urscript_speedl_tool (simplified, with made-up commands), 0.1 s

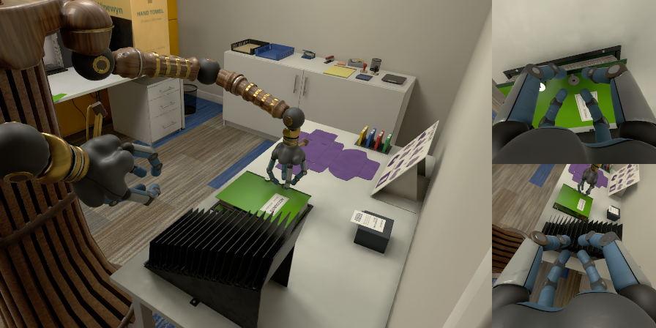R -188 426 604, 41 61 68, 67 31 -68, 28, tips 0 -23 178, 24 1 179, 0 24 179, -23 0 179. L 207 800 1172, 0 100 0, 100 0 1, 48, tips 0 34 179, 33 0 178, 0 -33 179, -33 0 179. Base. Camera 896, 3 53 85, 100 -6 0

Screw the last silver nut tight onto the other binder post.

right: speedl(in_tool([0.000, 0.000, 0.000, 0.00, 0.00, 0.00]), a=5)
right: rq_move(219)
right: set_thumb([0.000, 0.000, 0.000])
right: set_index([0.000, 0.000, 0.000])
right: set_middle([0.000, 0.000, 0.000])
right: set_ring([0.000, 0.000, 0.000])
left: speedl(in_tool([0.017, -0.024, -0.152, 0.00, 0.00, 0.00]), a=5)
left: rq_move(154)
left: set_thumb([0.000, 0.046, 0.000])
left: set_index([0.045, 0.000, 0.009])
left: set_middle([0.000, -0.047, -0.001])
left: set_ring([-0.047, -0.004, -0.001])
set_base([0.000, 0.000, 0.00])
